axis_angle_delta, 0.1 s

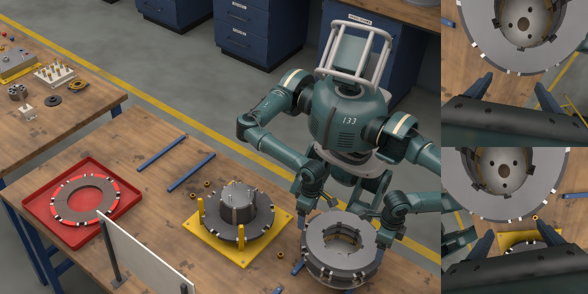R 411 105 179, 0 0 -100, 99 16 0, 89. L 366 358 179, -1 0 -100, -99 -17 1, 89. Base. Camera 1388 624 1490, -54 -50 -68, -66 75 -3

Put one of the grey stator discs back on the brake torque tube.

right position: -0.1 0.2 -3.4; rotation: -0.37 0.41 0.83 0.6
left position: 0.1 -0.3 -3.4; rotation: -0.12 -0.31 0.94 0.3
base: 0.0 0.0 0.0
